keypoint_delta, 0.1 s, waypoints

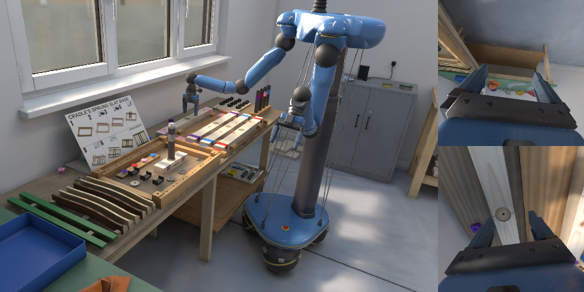R -135 716 2072, 1 100 0, 89 -1 -46, 73. L 309 549 1278, -32 81 -49, 84 0 -54, 94. Base. Camera 790, 3 41 91, 100 -7 0

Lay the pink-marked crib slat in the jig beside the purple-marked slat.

R486505506501501500501500499 L500500500 B500500500
